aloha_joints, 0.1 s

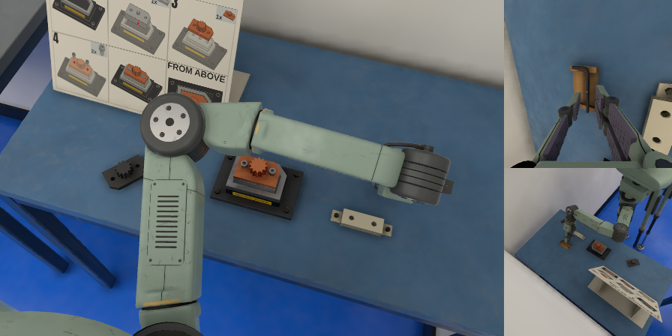R joints -36 108 82 115 101 91 -2, 738 -148 45, 49 11 -87, -85 -19 -50, 25. Torso joints 568. Base. Camera 246 -97 796, 44 22 -87, 48 -88 1
[-0.631, 1.877, 1.434, 2.007, 1.758, 1.586, -0.040, 0.21, 0.568, 0.000, 0.000, 0.000]

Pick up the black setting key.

[-0.638, 1.858, 1.462, 2.005, 1.787, 1.561, -0.027, 0.10, 0.568, 0.000, 0.000, 0.000]
